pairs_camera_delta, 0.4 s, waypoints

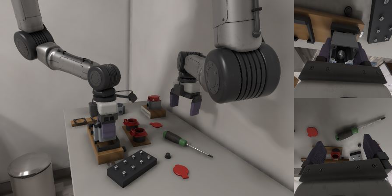R 142 36 703, -4 95 30, 58 27 -77, 94. L -133 102 593, -4 95 30, 43 29 -85, 52. Base. Camera 372, 4 -95 -30

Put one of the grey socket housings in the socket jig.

R: position x=+1 y=+0 z=+0 | L: position x=-1 y=+10 z=+3 grip=-10 | base forward=+0 left=+0 turn_left=+0.0
